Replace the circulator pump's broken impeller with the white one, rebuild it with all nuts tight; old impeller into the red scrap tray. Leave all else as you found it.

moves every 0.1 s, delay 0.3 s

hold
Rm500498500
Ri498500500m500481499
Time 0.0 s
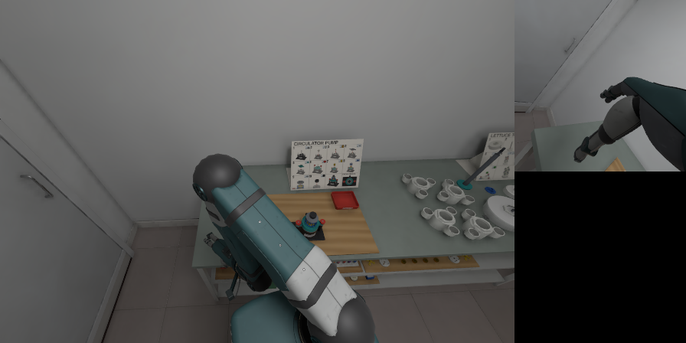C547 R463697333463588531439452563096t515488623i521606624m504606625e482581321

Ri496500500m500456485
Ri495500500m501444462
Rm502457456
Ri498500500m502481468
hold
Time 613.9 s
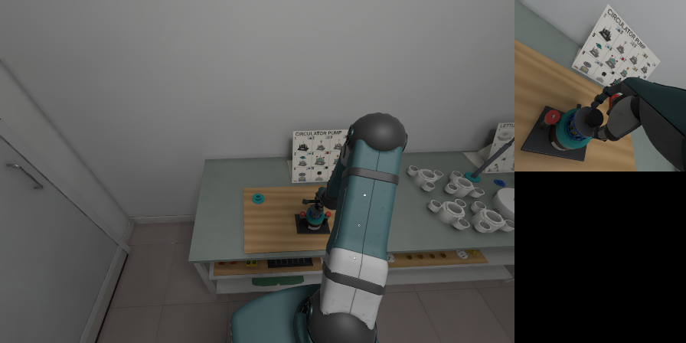C547 R569702388500600501529500596014t500527625i531566625m507545576e557565333

Rt514510499i491488496
Rt514509499
Rt515510498i492488495
Rt515512497i492488494
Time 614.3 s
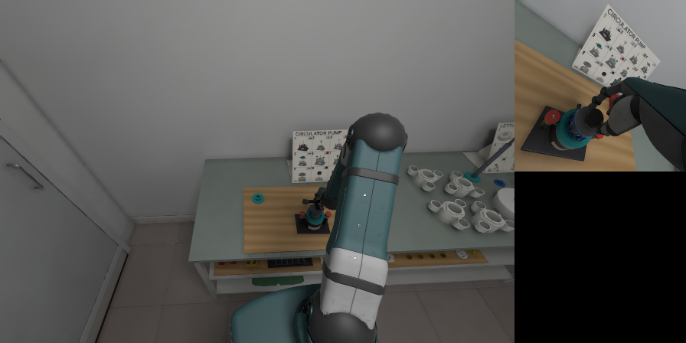C547 R569702388500600501529500596003t499534624i532559625m507545576e557565333

Rt515513496i492487494
Rt515514495i492487494
Rt513516494i493485494
Rt512518494
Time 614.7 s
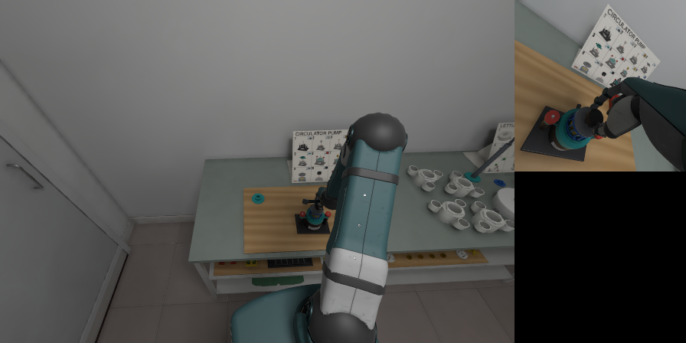C547 R569702388500600501529500596010t505529625i526563625m507545576e557565333

Ri498484495
Rt503499499i498502500
Rt502496499i499505500
Rt500496500
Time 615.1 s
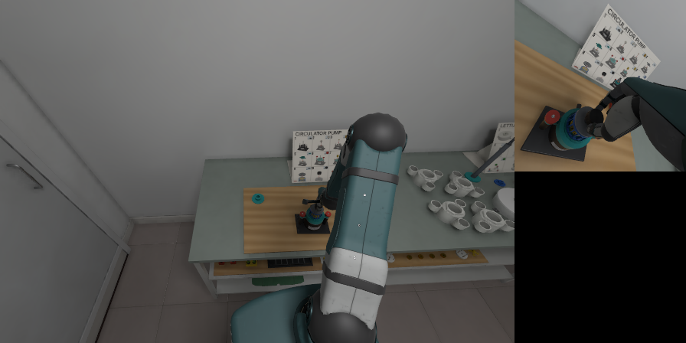C547 R569702388500600501529500596015t515526624i516566625m507545576e557565333

Rt494498500i504503500
Rt487502500i512499500
Rt482507500i517494500
Rt485509500i515492500
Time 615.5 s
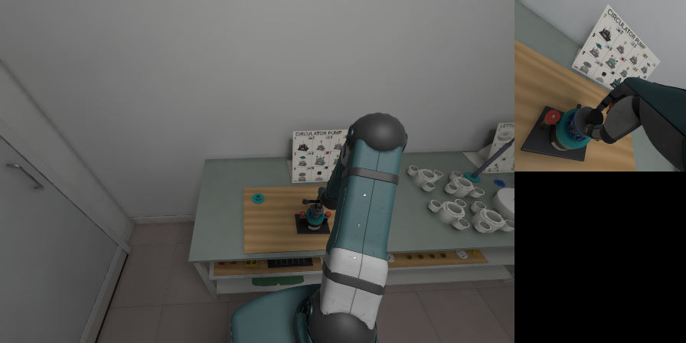C547 R569702388500600501529499596020t516522624i515570625m507545576e557565333

Rt494510500i505490499
Rt506514499i496487497
Rt513516498i491484495
Rt515510499i492487496
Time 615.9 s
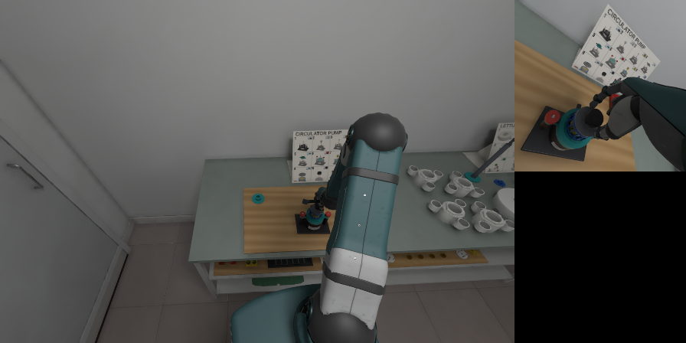C547 R569702388500600501529500596012t498528624i533565625m507545576e557565333

hold
Rt514510498i492488495
Rt515511497
Rt515512496i492487494
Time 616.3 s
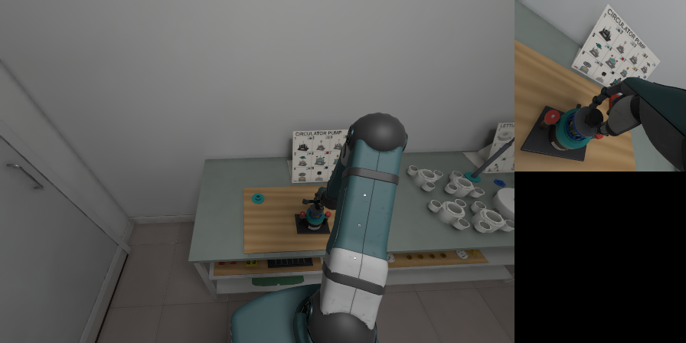C547 R569702388500600501529500596005t500533624i530561625m507545576e557565333

Rt515514495i492487494
Rt515515495i492486494
Ri493485495
Rt511518495
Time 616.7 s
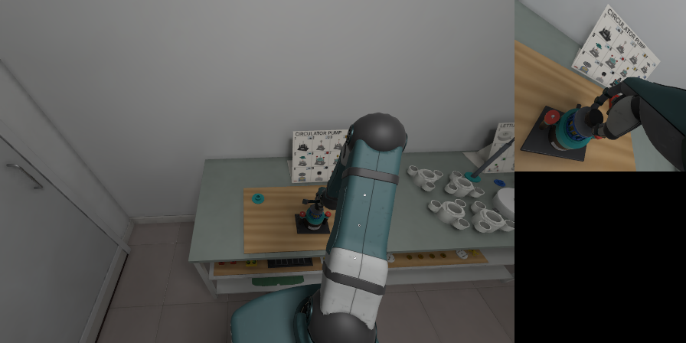C547 R569702388500600501529500596011t506529624i526564625m507545576e557565333

Rt504500499i496501500
Rt502497499i498503500
Rt501496499i499505500
Rt498497500i503503500
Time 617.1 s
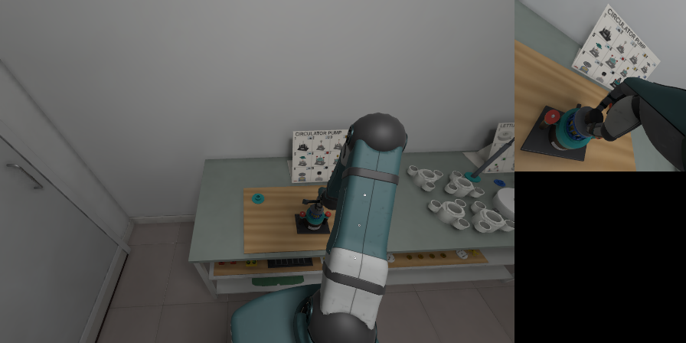C547 R569702388500600501529500596015t515526625i515567625m507545576e557565333

Rt490500500i510501500
Rt484505500i516496500
Rt483509500i516492500
Rt490510500i509491499
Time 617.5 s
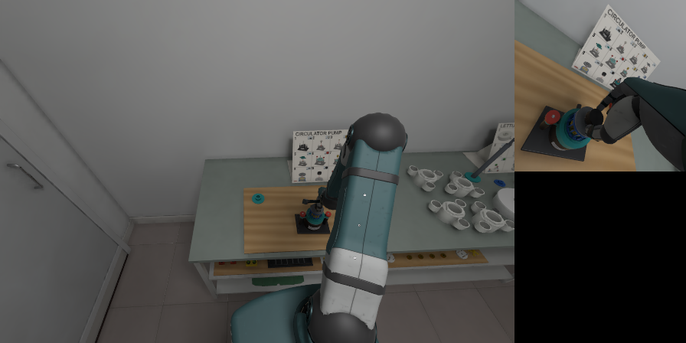C547 R569702388500600501529500596021t515522624i516571625m507545576e557565333

Rt501512500i500488498
Rt510515499i492485496
Rt513515498i491484495
Rt514510499i492488496
